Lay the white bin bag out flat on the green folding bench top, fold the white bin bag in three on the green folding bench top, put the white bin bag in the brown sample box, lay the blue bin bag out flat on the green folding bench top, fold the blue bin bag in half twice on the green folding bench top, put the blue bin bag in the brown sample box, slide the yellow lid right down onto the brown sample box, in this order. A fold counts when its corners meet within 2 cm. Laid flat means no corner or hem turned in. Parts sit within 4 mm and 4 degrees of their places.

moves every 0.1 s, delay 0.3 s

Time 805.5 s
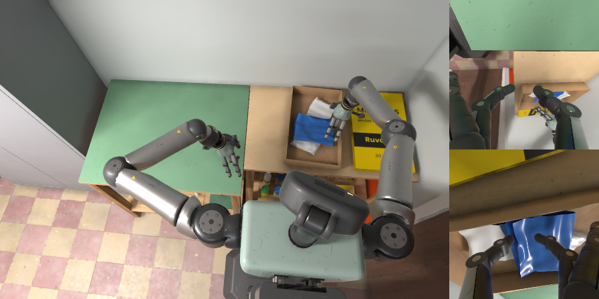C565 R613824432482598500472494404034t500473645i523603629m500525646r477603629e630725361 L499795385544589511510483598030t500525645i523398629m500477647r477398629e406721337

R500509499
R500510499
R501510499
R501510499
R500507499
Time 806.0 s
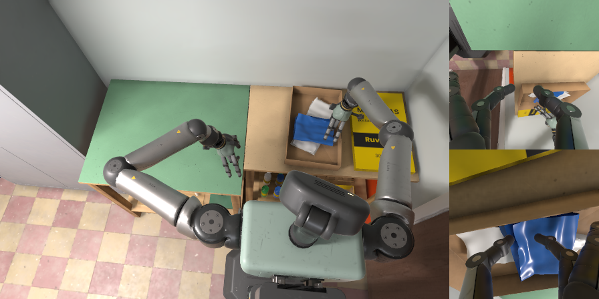C565 R612827432482598500472494404034t500473645i523603629m500525646r477603629e628726362 L499795385544589511510483598030t500525645i523398629m500477647r477398629e406721337

hold
R500500498
Rt500502500
Rt500505500m500496500
Rt500506500
Rt500506500m500496500
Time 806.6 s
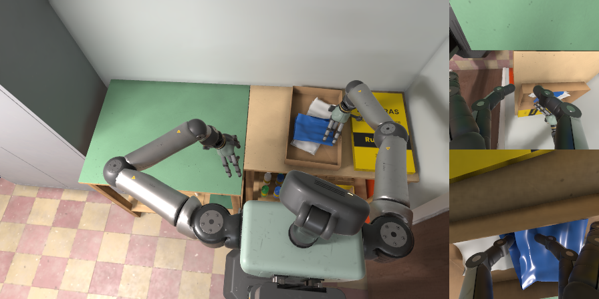C565 R612831433482598500472494404034t500473645i523603629m500525646r477603629e626730362 L499795385544589511510483598030t500525645i523398629m500477647r477398629e406721337

Rt500506500m500496500
Rt500506500m500496500
Rt500506500m500496500
Rt500506500m500496500
Rt500505500m500496500
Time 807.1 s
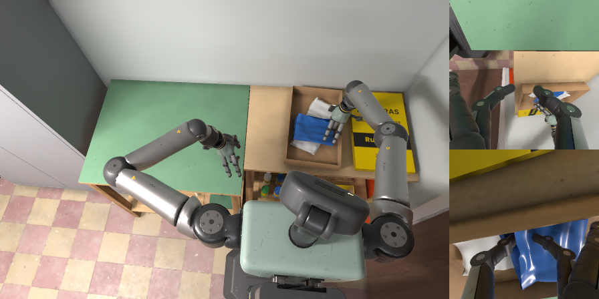C565 R612831433482598500472494404022t500481645i523603629m500520646r477603629e626730362 L499795385544589511510483598030t500525645i523398629m500477647r477398629e406721337

Rt500505500m500496500
Rt500505500m500496500
Rt500505500m500496500
Rt500505500m500496500
Rt500506500m500496500
